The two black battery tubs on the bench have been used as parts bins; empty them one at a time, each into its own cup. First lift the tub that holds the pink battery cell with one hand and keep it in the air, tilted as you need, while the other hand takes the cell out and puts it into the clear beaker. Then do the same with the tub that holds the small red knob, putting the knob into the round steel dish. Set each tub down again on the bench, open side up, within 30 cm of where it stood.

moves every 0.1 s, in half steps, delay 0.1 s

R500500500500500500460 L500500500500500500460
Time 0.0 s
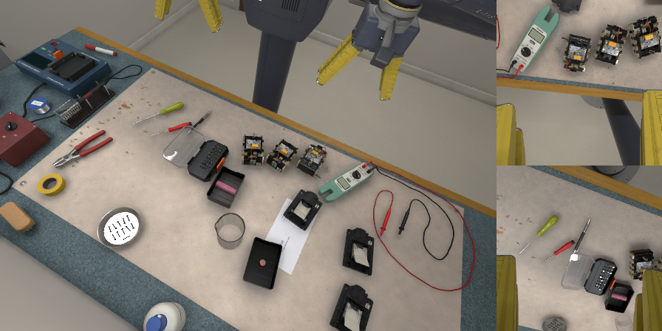C559 R469586401500600500597500474110e396552438 L563589355500600500403500525110e647551357

R501502496500508500460 L495504497500500500460
R498506488500522500460 L485512494500502500460
R497510478500540500460 L473522488499502503500
R497514467500554500460 L461530484497502503460
R499520458500570500460e511530477 L451538479497502503461
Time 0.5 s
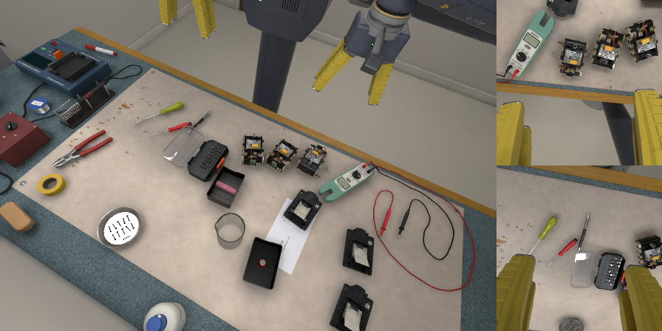C559 R469588397500600500586500449072e397555436 L558593352499600499404499526087e643553354

R496524451500586500471e514538472 L440544474497504505500
R494526445500596500500e516542471 L433548472497504505500
R495524442498598501500e518540471 L434550474497506505500
R495526442498600501500e517526475 L433552472497504505500
R495526442498600501500e516520480 L433552472496504506500
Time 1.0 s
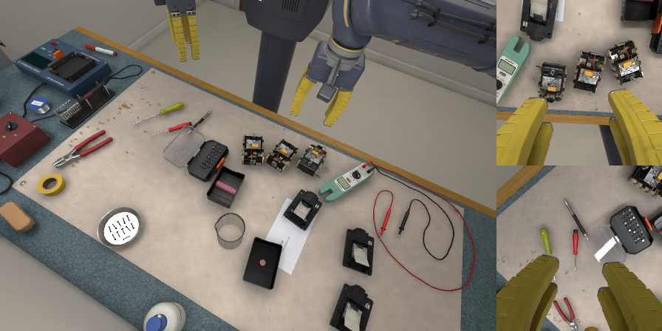C559 R468595382500600501517500401044e401564429 L541606345495600498405496530061e629560347

R495526442498600501500e516514480 L433550472496504506500
R495526442498600501500e516512480 L433550472496506506500
R495526442498602501500e518514479 L433550472496506506500
R495526442498602501500e518514479 L433552472496504506500
R495524442498600501500e522516478 L436554473496504506500
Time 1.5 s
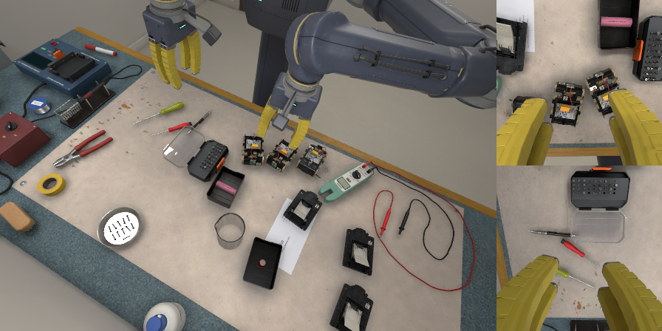C559 R466602366500600500430500428044e406568423 L523620338491599495406494535061e614568342

R495524442498600501500e522514478 L439558474495504504500
R496526444498600501500e522512478 L445560476495504504500
R495526442498600501500e524514477 L451564481496504506500
R495524442498598501500e526512476 L463560483496504506500
R496524444498598501500e526512478 L472554486
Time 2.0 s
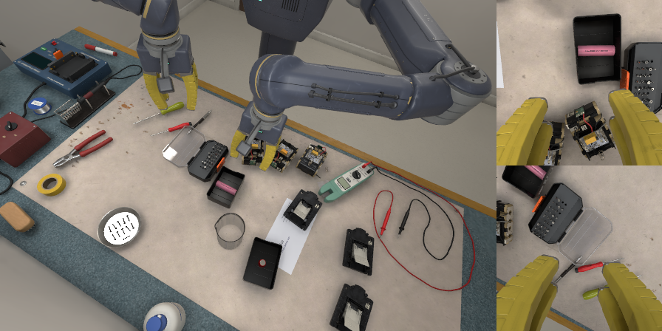C559 R465609351500600501401500513044e413571416 L509636332488599492408492539061e602579340

R496524451498588501500e525508481 L480540492497502503500
R496520457498576501500e523512482 L487530494
R497514467498560501500e520514485 L494518496499502503500
R498510475498544501500e515508489
R499506485498526501500e509502495 L500500500
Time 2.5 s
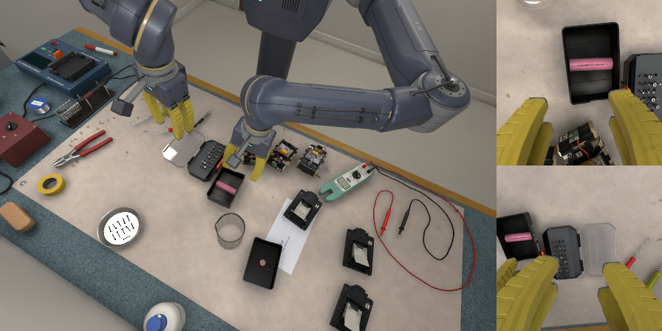C559 R464614340500600501429500570044e419574412 L506643331486599491409491540061e600584341

R500502494498510501500e502500499
hold
hold
L503512503500500500466
L508526506
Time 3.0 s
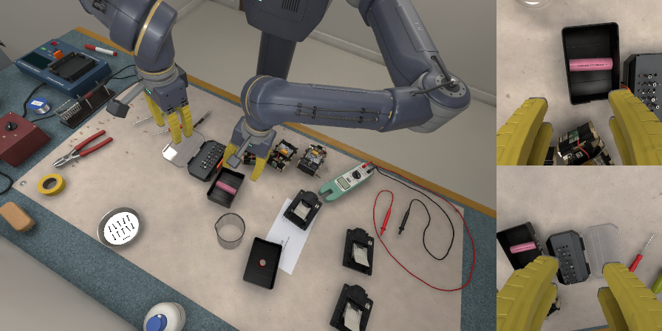C559 R464614340500600500432500574044e419574411 L506644331486599491409491540061e600584341

L513542508
L514550510
L511552509
L506550504
L503542501
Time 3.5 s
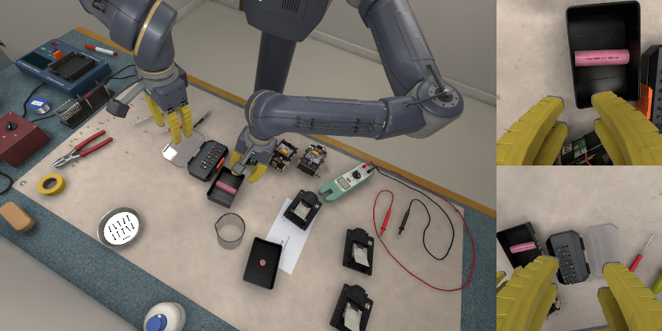C559 R464614340500600500432500573044e419574411 L509656333486599491409491540028e603592342

L500536500
L500526500
L500520500
L500512500
hold
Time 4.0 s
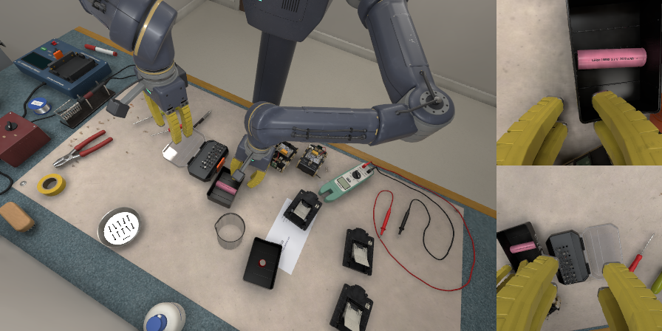C559 R464614340500600500432500573044e419574411 L509663333486599491409491540028e603595342

hold
L500498500500500500472
hold
L500500500
hold
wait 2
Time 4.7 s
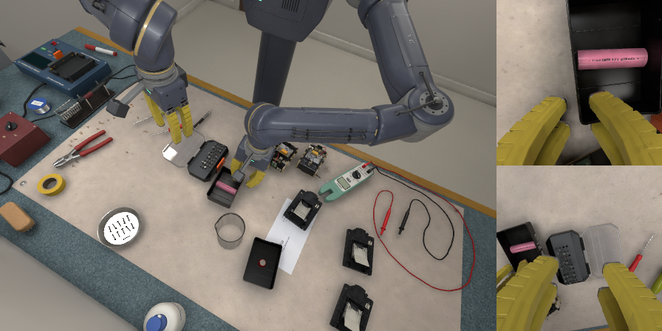C559 R464614340500600500432500573044e419574411 L509663333486599491409491540010e603595342

hold
hold
hold
hold
R506506498501506497500 L500488500
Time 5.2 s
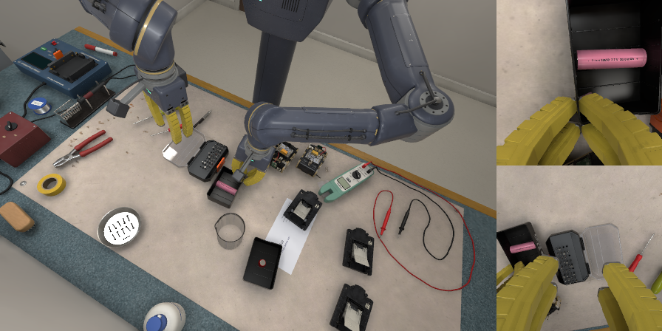C559 R464614340500600500432500573044e419574411 L509663333486599491409491540000e603595342

R512512498501512496500 L500474500e501492497
R519516500503518495500 L500458500500496500500
R526514502503522495500e509514495 L499448503500490500500
R532512502502524493500e509508495 L497434503500478500500
R533512504502524493500 L496428512502468499500
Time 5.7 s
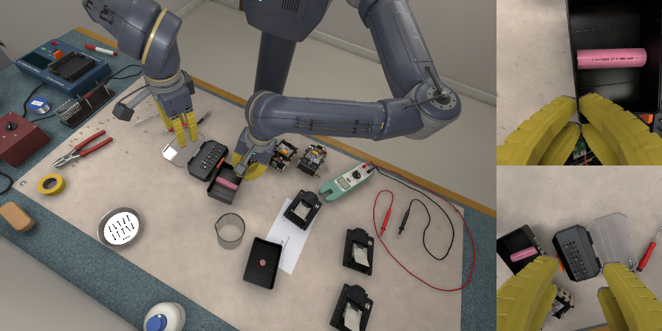C559 R469617340505600501446502584044e421577410 L509651333487599490406491532000e603590341

R533512504502524493500 L489438531502464499500
R534512506504524492500 L481454551499462498500
R534512506504522494500 L476470567499462498500
R535510503504522494500 L473478577500462500500
R535510503504522494500 L474486574500466500500
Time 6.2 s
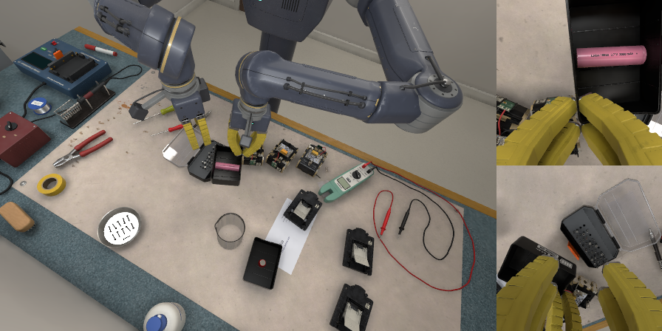C559 R478620341511599503465501594044e425583408 L504640348491599486400491498000e594584340

R531508504503522495500 L476490567500470500500e450508502
R527508506503518495500 L482492553500478500500
R520506504503512495500 L487494536500484500500
R511502501501506497500e502500499 L493496517
hold
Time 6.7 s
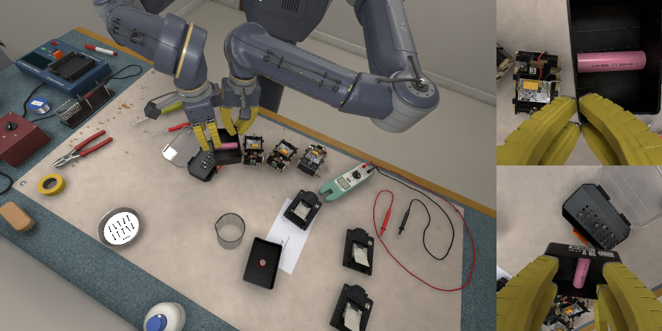C559 R485622342515599503479500598044e427587407 L500638360494599484403491479000e584585341

L500500500501500502500
hold
R498502501500500500489
R500512506498502507500
R499526511498504513500
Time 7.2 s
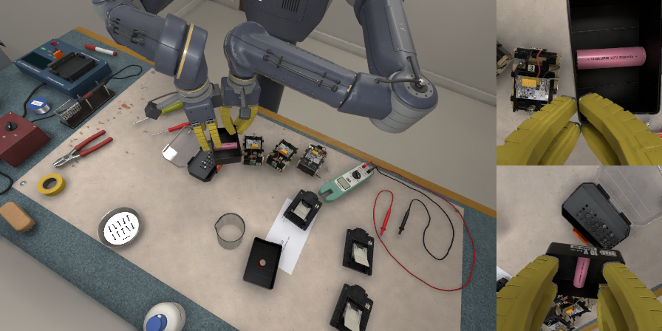C559 R484623342513599503479500598044e427587407 L500638360493599485403490479000e585585341

R500536513498504518500e498500501
R500542513497504516500e498496501
R499542509499504509500
R499542504
R500540500
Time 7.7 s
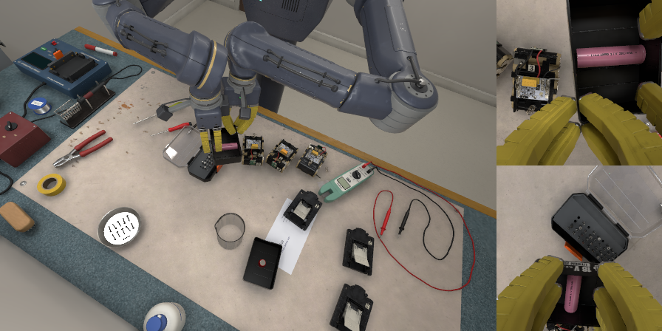C559 R484634345503600501483500599034e427589408 L500638360493599485403490479000e585585341

R503534501
R503524501
R500518500
R500510500
R500504500
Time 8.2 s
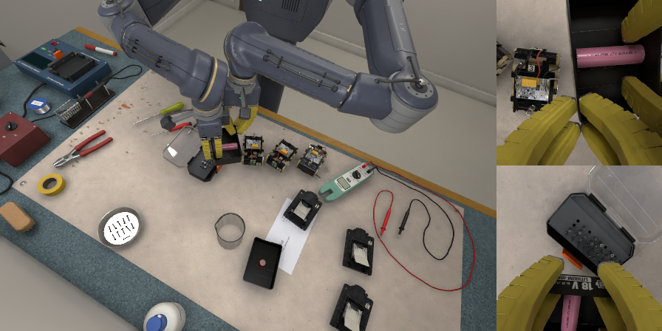C559 R485640345503600501483499599034e427594409 L500638360494599485403490479000e585585341

hold
R500500500501500502474
hold
hold
hold
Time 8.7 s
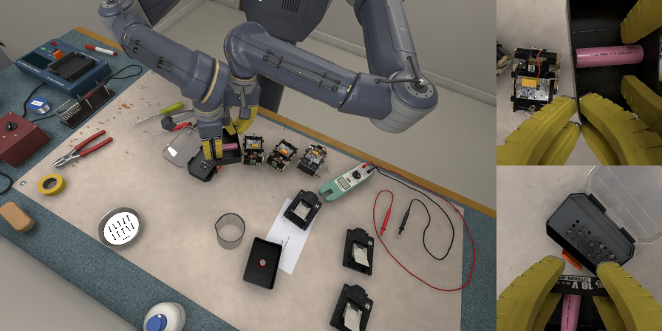C559 R485640345502600501483499599022e427593408 L500638360494599485403490479000e585585341

hold
hold
hold
R499492498
R499482498
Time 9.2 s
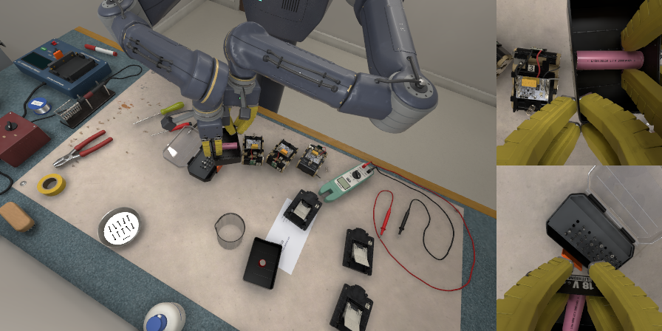C559 R485640345502600501483499599014e427593408 L500638360493599485403490479000e585585341

R500470500
R498462501
R497454497
R496452495
R493462492
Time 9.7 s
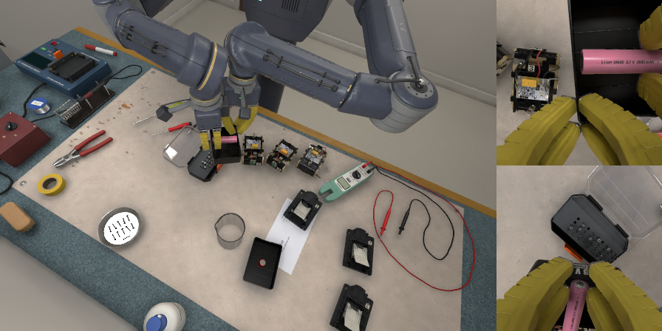C559 R484629344502600501483499599014e427585407 L500638360493599485403490479000e585585341

R493474492
R496486495
hold
hold
hold
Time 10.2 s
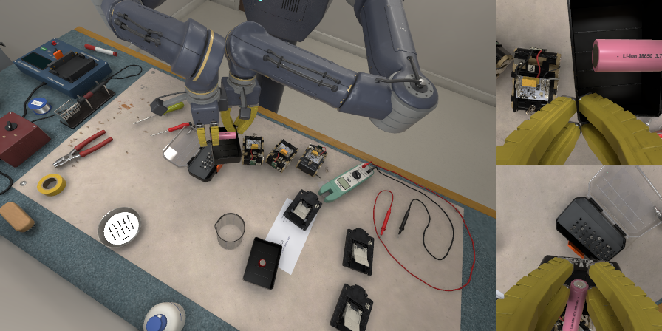C559 R483626343502600501483499598014e427582407 L500638360493599485403490479000e585585341

R492498490492490496500
R485494480487478494500
R481490468481468494500 L500500500
R482490460477460493500
R489490455473456494500
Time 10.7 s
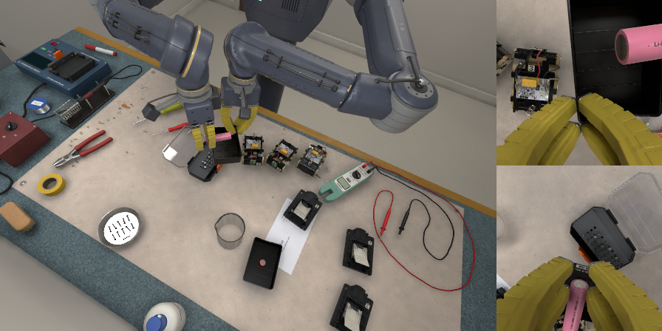C559 R480624337508599490462512591014e423583409 L500638360493599485403490479000e585585341

R495492453471458495500e489524510
R505494452470458498500
R511496452468458498500
R517496452468458500500
R522498452467460503500
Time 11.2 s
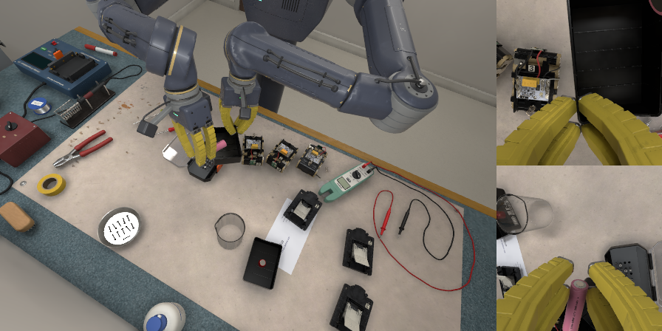C559 R481622324518593468430535563014e422589411 L500638360493599485403490479000e585585341

R526500451466462505500
R528498451467462507500
R528498451465462508500
R528498451463462510500
R526498451464464512500
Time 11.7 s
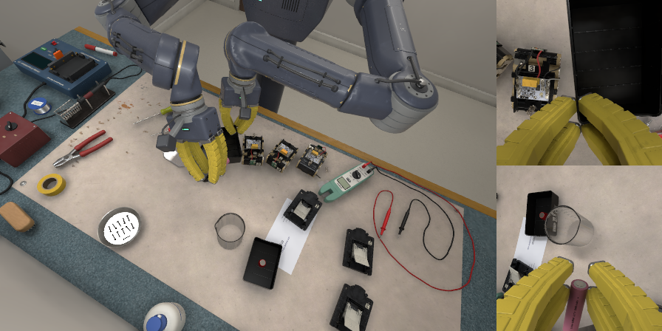C559 R488622310526582449412542521014e425595410 L500638360493599485403490479000e585585341

R526498451462466513500
R526498451462468513500
R526498453461470515500
R528498451460472518500
R526498451460472520500
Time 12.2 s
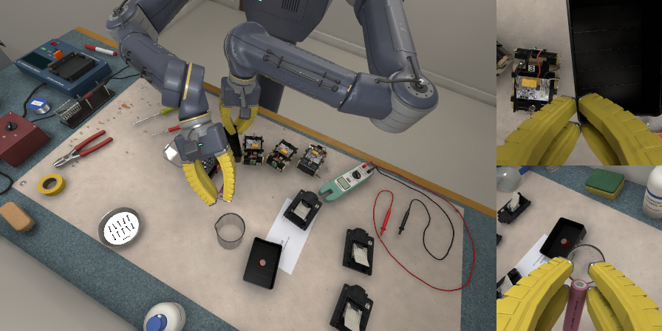C559 R495621297533565432406528481014e430601409 L500638360494599485403490479000e585585341

R526500453460474520500
R526500453460476520500
R522498459466482518500
R517498469473486513500
R509500484484492508500
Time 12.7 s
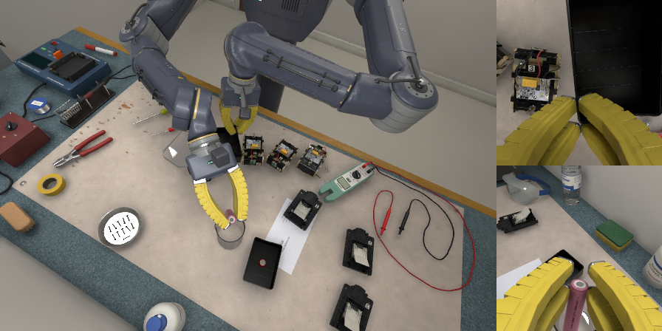C559 R501621286538548421410502457014e436606407 L500638360493599485403490479000e585585341

hold
hold
hold
R500516500
R500532500
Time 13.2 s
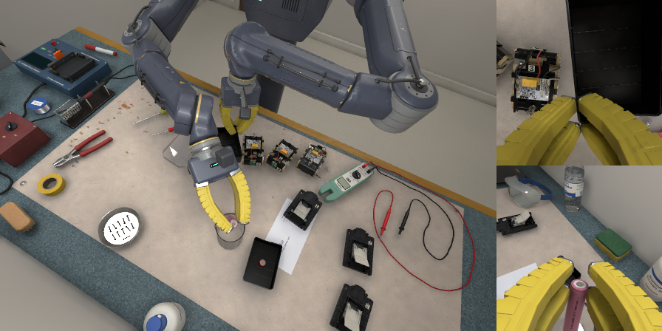C559 R501622285539547420410500456014e437607407 L500638360493599485403490479000e585585341

R500544500
R500548500
R500544500
R500538500
R500528500
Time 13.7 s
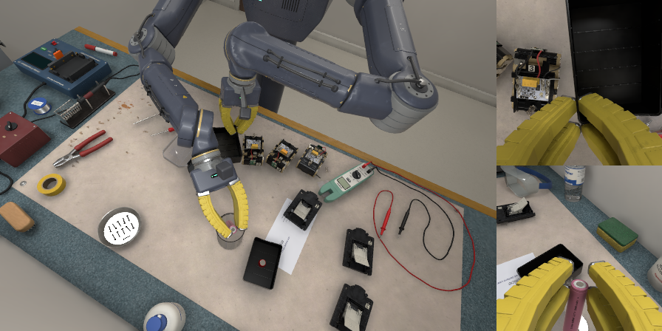C559 R501634285539547420410500456014e439614409 L500638360493599485403490479000e585585341

R502522499500500500514
hold
R500504500
R498500501
hold
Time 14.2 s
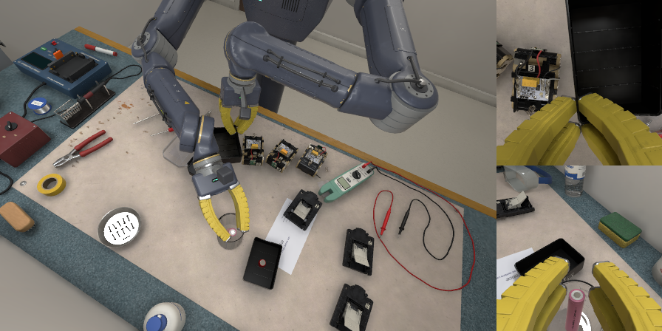C559 R501637285539546420410500456030e439616409 L500638360493599485403490479000e585585341

hold
hold
hold
hold
hold
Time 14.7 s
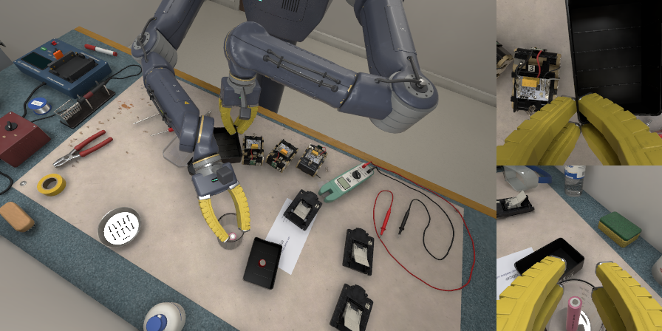C559 R501637285539547420410500456030e439616409 L500638360493599485403490479000e585585341

hold
hold
hold
R497486505509504497503 L504502488499504498500
R494472513519508494500 L510504473499512498500
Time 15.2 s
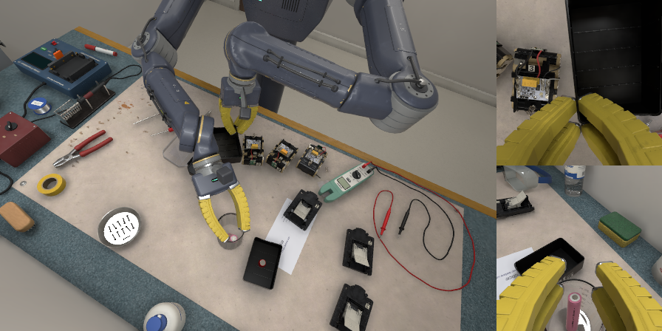C559 R501636285538548421410502457030e439615409 L500638359494599485402491480000e585585341

R488456521529514492500 L517506456500520500500
R483450531539518489509 L522508442500524500500
R476452540542522488500 L528510427499530498500
R468462549544526487500 L530514420499534498500e551500502
R462474555543528490500 L529524425499538498500
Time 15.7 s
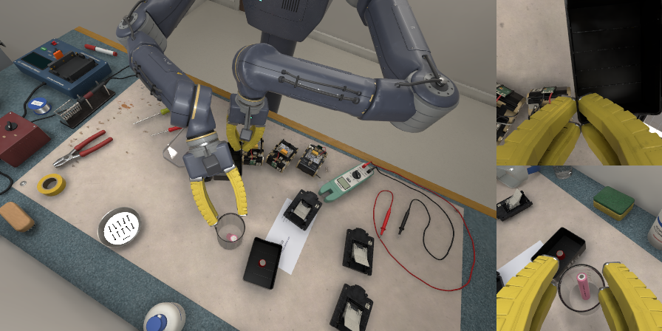C559 R495624295531568434405523479044e433600406 L506641343492599487400492505000e597584340

R457482561544528492500 L525534437497538499500
R454488564542530494500 L516546459498534501500
R452488565542532494500 L507554478498530501500
R454486564541532497500 L504556492497524499500
R452486565539534497500 L499550498497520499500
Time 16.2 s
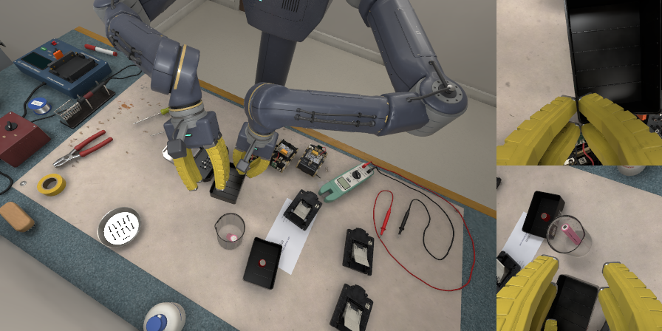C559 R483620311521587456406531516044e425586408 L510653333489599489406493534000e602589341

R453486567538536500500 L498544501
R453488567539536502500 L500536500
R454488564537536504500 L500528500
R452486565536538507500e489458506 L500522500
R454486564535538509500 L500512500
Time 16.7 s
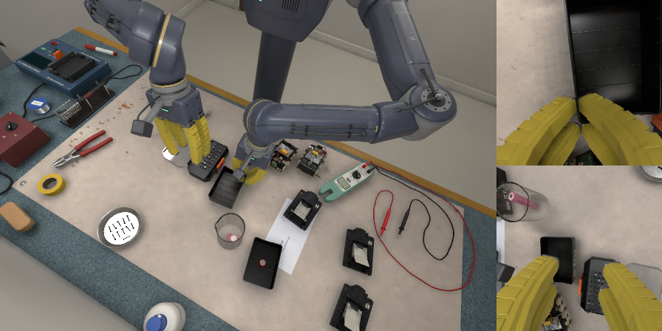C559 R471616329509598481418518555044e420575411 L510662333489599489408494539000e602594342

R459488558531534511500
R467490545524528509500
R476494534519522506500 L500500500500502500514
R487496519
R496498506
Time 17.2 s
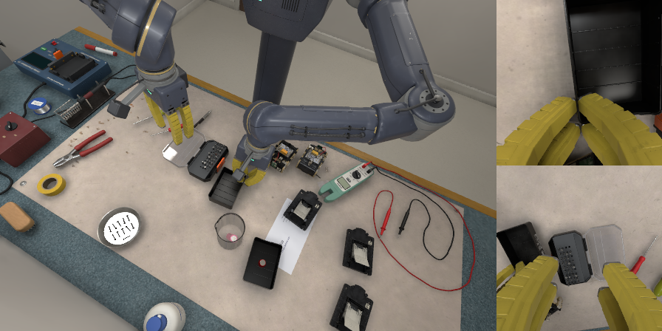C559 R464614340500600500432501574044e418568412 L510663333488599489408494540000e602594342

hold
hold
hold
hold
hold
L500486500
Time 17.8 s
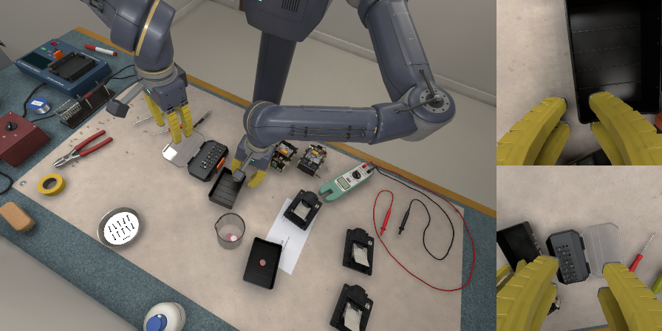C559 R464614340500600500432500573044e418567412 L510663333489599489408494540021e602594342

L500470500500498500500e502490499
L500456500503494501500
L500452500503490503500
L500446500504478505500
L501442497506462506539
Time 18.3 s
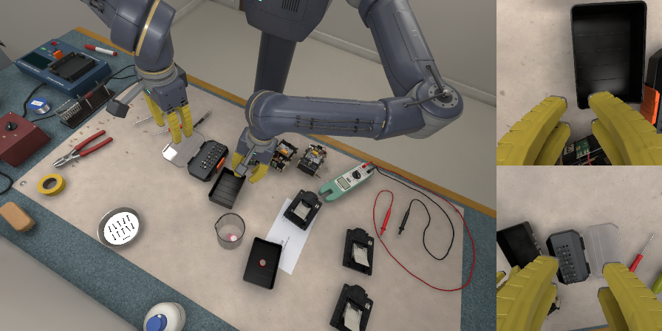C559 R464614340500600500432500573044e418567412 L510651333487599490405491531021e603589341

L506446479509450508500
L514458459511442509500
L522476442514440510500
L526490428514440510500
L529498418514438510500e519522506
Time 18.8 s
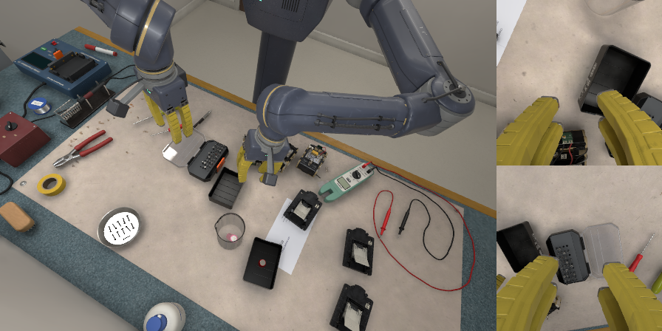C559 R464614340500600500432500573044e418567412 L514642321484598493404483478051e608588342

L532502413514438510500e515524506
L532504415513440508500e508520504
L531502416513440508500
L531504416513438508500
L530504414515440508500
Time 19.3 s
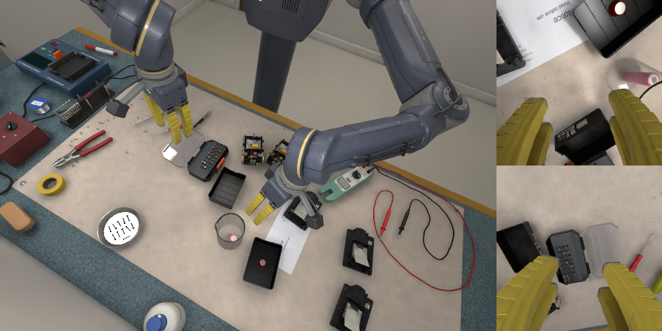C559 R464614340500600500432500573044e418567413 L522643298479598496434483427061e609593343

L526502421515446506500
L523502431512452504500
L518500447508462504500
L513500464505474503500
L506500481503486501500
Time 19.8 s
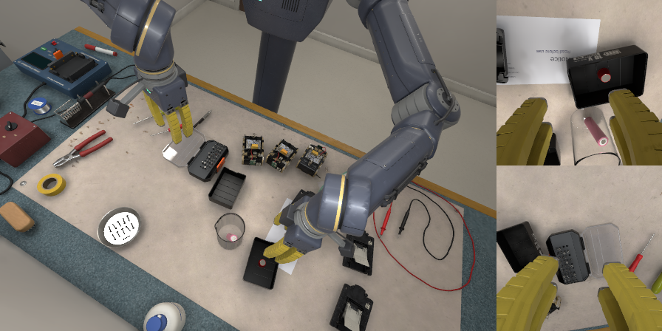C559 R464614340500600500432500573044e418567412 L528643281476597498468491406061e604593342

L502500493
hold
hold
L507512502499500498465
L515524506
L520538508
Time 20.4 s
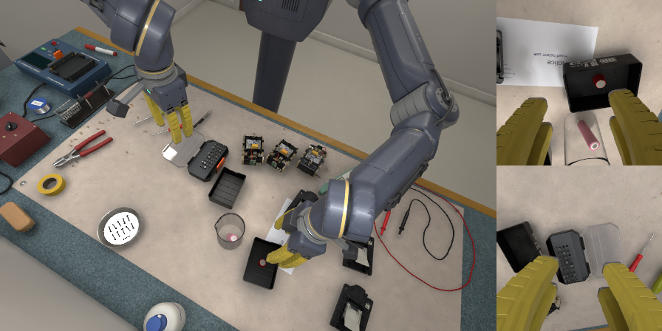C559 R464614340500600500432500573044e418567412 L529645281476597498470491405061e605594342

L522548509
L517552507
L510550503
L504542501e501532508
L502536499e498528507
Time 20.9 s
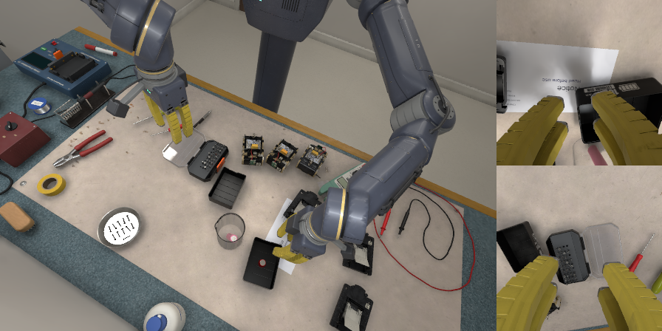C559 R464614340500600500432500573044e418567413 L533657282476597498470491405027e608602345

L500528500
L498522501
hold
L500504500
hold
